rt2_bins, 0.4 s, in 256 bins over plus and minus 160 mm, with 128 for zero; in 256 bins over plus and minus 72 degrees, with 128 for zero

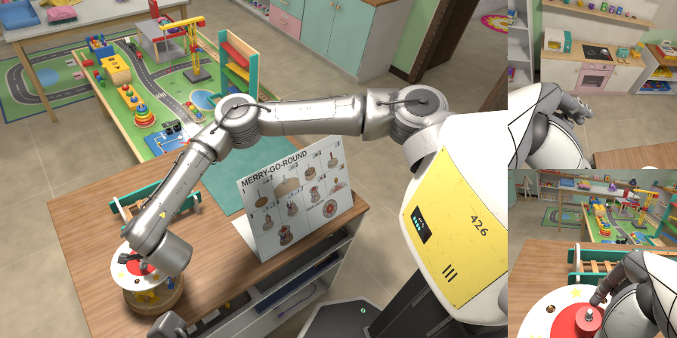R 739 -208 198, 42 -2 -91, 0 -100 2, 30, tips 13 19 134, 16 82 136, 7 47 79, -11 43 71. L 658 139 558, 13 -73 -67, -86 -42 30, 104, tips 9 10 133, 25 -112 135, 7 -113 135, -11 -113 131. Base. Camera 540 265 1009, -13 -67 -73, -99 16 3

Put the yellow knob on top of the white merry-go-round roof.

0 114 127 151 128 128 128 182 128 128 128 128 128 128 128 128 128 128 128 128 128 128 128 128 128 128 0 128 128 128 128 128 128 128 128 128 128 128 128 128 128 128
